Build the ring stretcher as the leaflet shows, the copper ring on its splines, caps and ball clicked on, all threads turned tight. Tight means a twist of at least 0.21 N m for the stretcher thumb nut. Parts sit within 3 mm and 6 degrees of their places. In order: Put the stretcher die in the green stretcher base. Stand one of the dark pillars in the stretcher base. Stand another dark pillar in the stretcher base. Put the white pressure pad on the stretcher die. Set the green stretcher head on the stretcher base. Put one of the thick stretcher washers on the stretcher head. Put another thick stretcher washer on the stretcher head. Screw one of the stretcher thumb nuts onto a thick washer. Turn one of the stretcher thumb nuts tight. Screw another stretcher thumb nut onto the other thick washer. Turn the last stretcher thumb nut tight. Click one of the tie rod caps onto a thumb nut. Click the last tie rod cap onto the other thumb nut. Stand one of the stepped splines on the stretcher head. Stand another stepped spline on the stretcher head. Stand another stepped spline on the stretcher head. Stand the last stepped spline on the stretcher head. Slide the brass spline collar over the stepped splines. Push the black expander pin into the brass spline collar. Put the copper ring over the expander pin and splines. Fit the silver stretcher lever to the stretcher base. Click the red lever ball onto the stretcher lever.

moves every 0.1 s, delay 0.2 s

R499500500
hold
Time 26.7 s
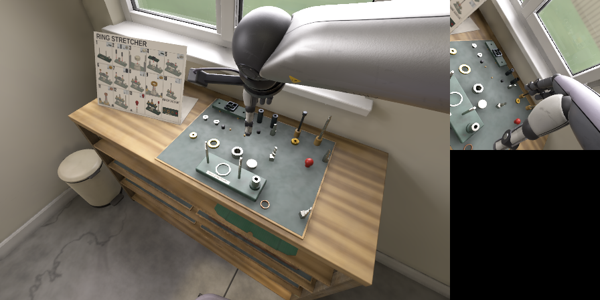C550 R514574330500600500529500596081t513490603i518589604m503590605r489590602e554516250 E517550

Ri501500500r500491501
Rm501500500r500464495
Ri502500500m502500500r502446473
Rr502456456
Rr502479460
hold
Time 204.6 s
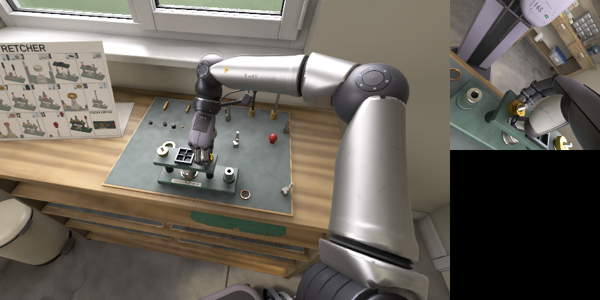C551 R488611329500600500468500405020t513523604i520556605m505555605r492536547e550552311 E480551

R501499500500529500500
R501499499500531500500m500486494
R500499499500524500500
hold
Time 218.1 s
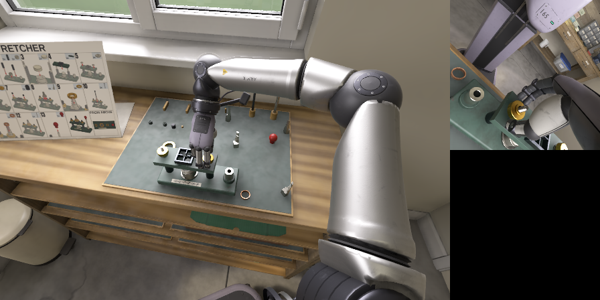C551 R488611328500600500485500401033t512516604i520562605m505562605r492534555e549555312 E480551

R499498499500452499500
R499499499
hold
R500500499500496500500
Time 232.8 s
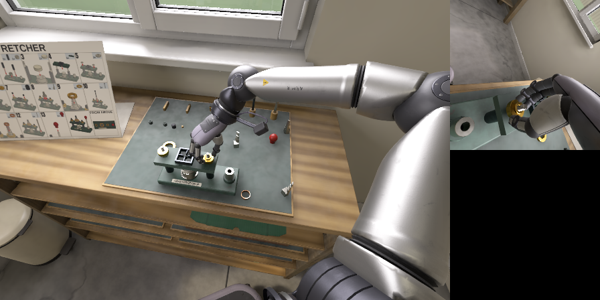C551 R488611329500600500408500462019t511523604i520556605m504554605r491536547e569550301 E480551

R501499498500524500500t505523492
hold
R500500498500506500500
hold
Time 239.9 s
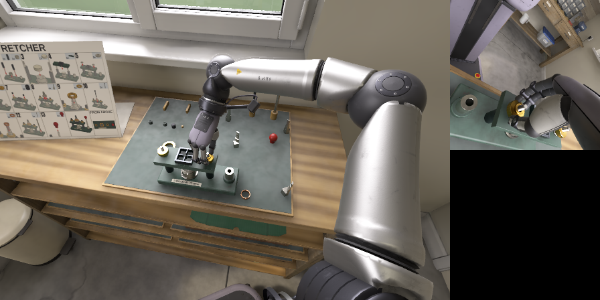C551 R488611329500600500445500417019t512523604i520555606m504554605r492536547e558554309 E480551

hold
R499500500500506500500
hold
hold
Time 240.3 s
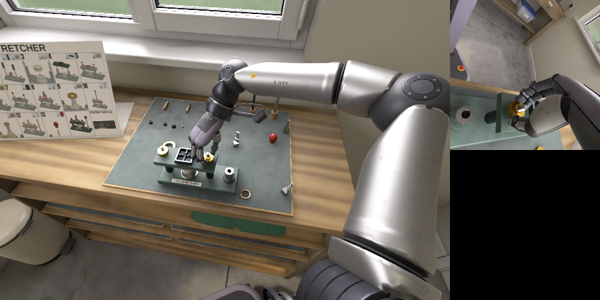C551 R488611329500600500424500435019t512523604i520555606m504554605r492536547e564553306 E480551

R500499499
R500499499500502500500
R500499499501511500500
R500499499501521500500
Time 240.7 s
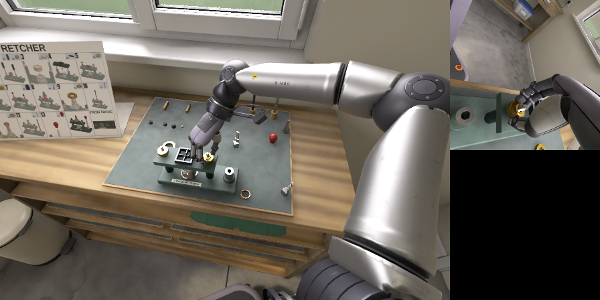C551 R488611329500600500423500437019t512523604i520555606m504554605r492536547e564553306 E480551

R501499499500529499500
R501499499500531500500
R500499499500524500500
hold
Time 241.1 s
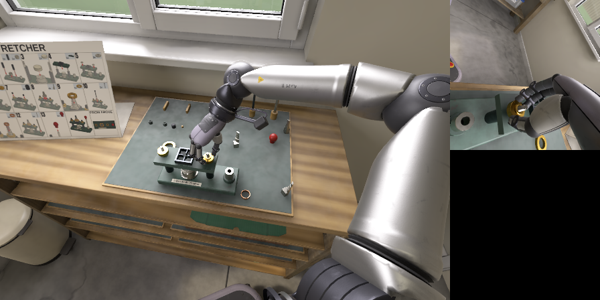C551 R488611329500600500413500451019t512523604i520555606m504554605r492536547e568552303 E480551

hold
hold
hold
hold
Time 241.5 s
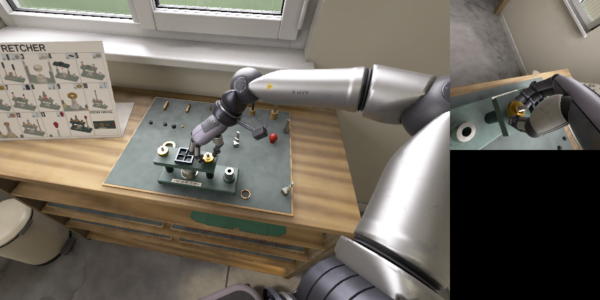C551 R488611329500600500405500470019t511523604i520555606m504554605r492536547e571550300 E480551

R500500499500511500500
R501500499500522500500
R501499498500530500500
R501499498500532500500
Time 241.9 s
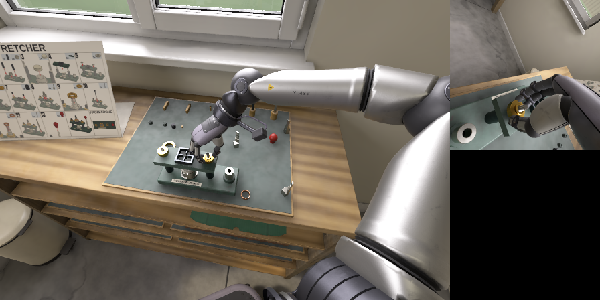C551 R489611328500600500403500475019t511523604i520555606m504554605r492536547e571550300 E480551

R501499498500524500500t503525491i497482493m501486494e505487488
hold
hold
hold
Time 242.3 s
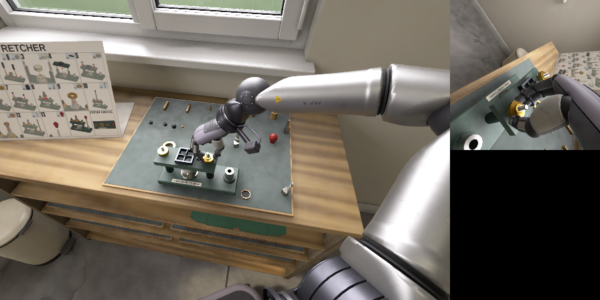C551 R489611328500600500400500505019t511523604i521555606m505555605r492536547e574545295 E480551

hold
Rt506525491
Rt505520494i497487496m499489496
Rt502507499i499496499m499496499
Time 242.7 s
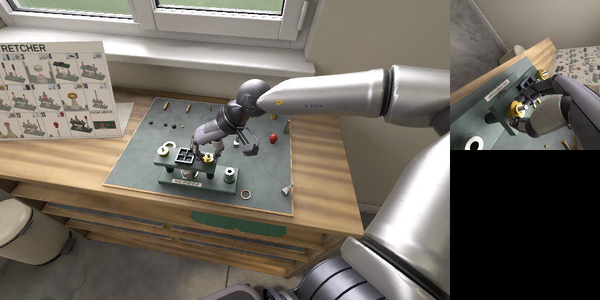C551 R489611328500600500400500508019t509523604i521554606m506555606r492536547e574545295 E480551

R501499498500499499500t500499500i500501500m500501500
R501500499500498499500t499498500i500502500m500502500
R500500499500494499500t499497500i500502500m501503500
R500500499500477500500t500496499i500503499m501503499
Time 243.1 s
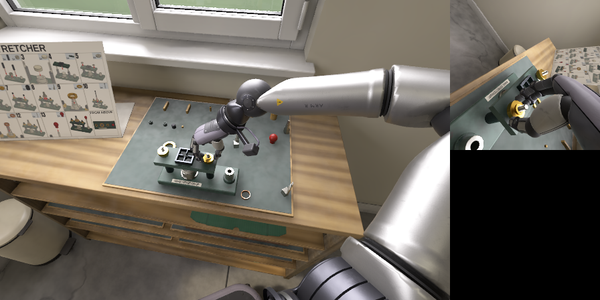C551 R489611328500600500400500508023t510522604i521557606m506557606r492536547e574545295 E480551

R499500499500458500500t501495500i499506499m500505499r500499504
R499500499500443500500t502496500m499504499r500498505
R498499499499435500500t503498501i499503500r500498506
R497499498499432501500i499500500m499500500r500499504
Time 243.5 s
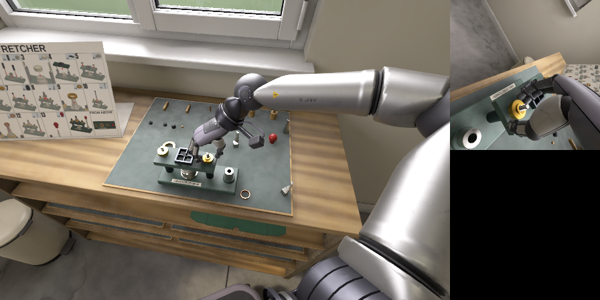C551 R489611328501600500402501481032t510517604i521562605m507562605r492535549e573549298 E480551

R496498498499431501500i500499500r500500503
R496499498499431501500r500500502
R497499498499431501500m500499500
R498499498499431500500
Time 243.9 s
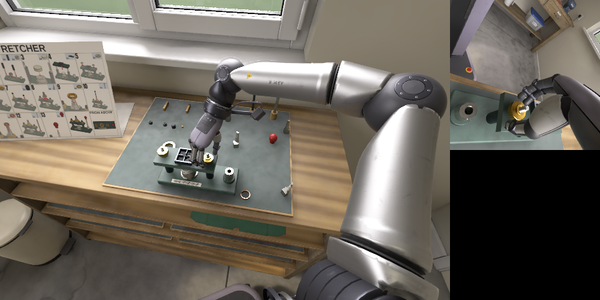C551 R489611328501600501439501420034t512516605i520563605m505563605r492534554e562554307 E480551

R499499498499431500500
R499499499499431500500
R499499499500435500500
R499499499500452499500
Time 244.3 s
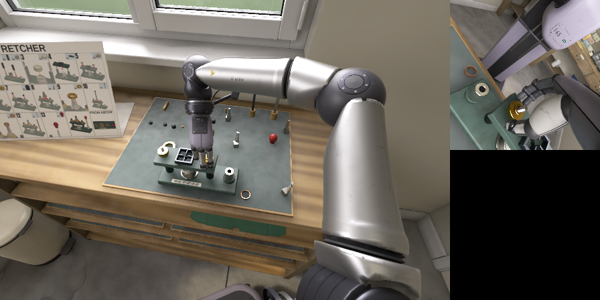C551 R488611328500600500510500401034t512516605i520563605m506562605r492534555e546555312 E480551

hold
hold
hold
R499499499500499500500
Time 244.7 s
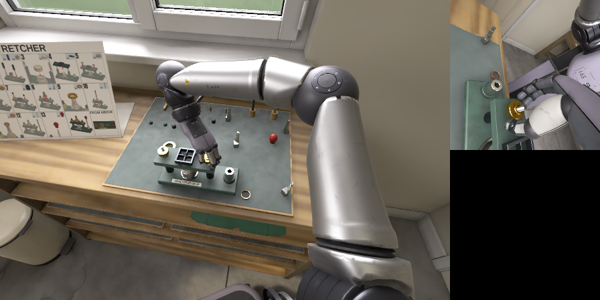C551 R488611328500600500557500418034t512516605i520563605m506562605r492534555e537555314 E480551

R499499499
hold
Rt500506500i500496500m500496500
R500499499500501500500i500495500m500495500
R500500499500502500500t500506500m500495500
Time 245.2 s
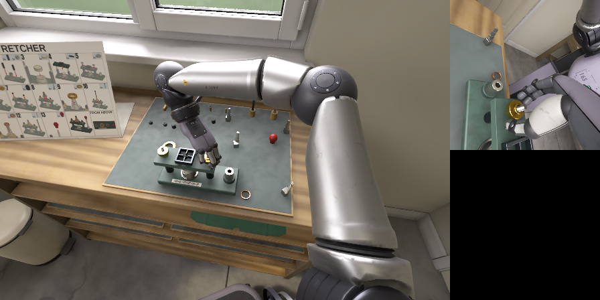C551 R488611328500600500558500419033t512516605i520562605m506562605r492534555e536555313 E480551

Rt500506500i500495500m500495500
R500500499500502500500t500501499i500495500m500495500
R500499499500502500500i499500500m500497500
R499499499500503500500t501512497i499496499m500496498
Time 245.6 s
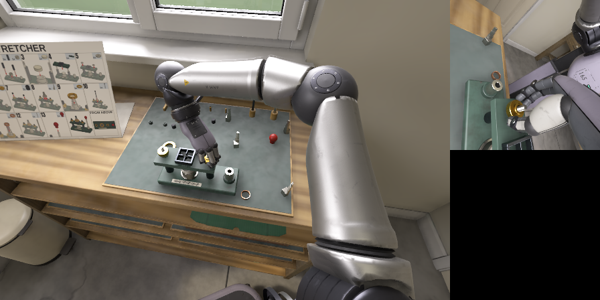C551 R488611328500600500557500418023t512521605i520557605m506556605r492534555e536555313 E480551

Rt503523493i499492497m499493496r500500498
R499499499500503500500t503530489i499487496m499489495
Rt503528489r500500497
R500499499501504500500
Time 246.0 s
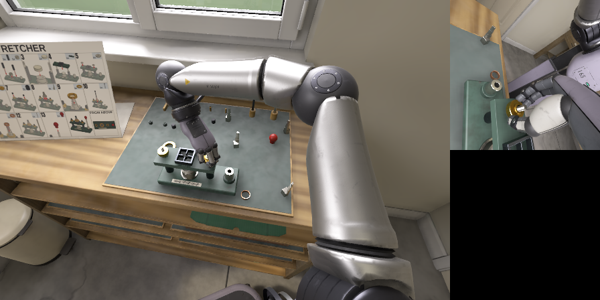C551 R488611328500600500555500416020t512523604i520557605m505555605r492534554e536555313 E480551

R500499499501511500500t504526490m500488495r500500498
R500499499501519500500i497487496r500500498
R500499499500525500500
R500499500500528500500r500500498
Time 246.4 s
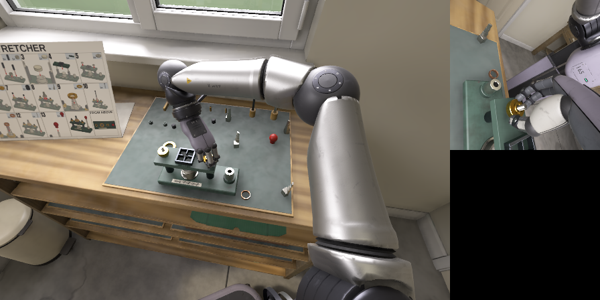C551 R488611328500600500546500411019t511524604i521557605m505555605r492534551e538555313 E480551

R500499500500529500500
R500499500500530500500i498486496r500501498
R500499499500530500500
R500499500500530500500
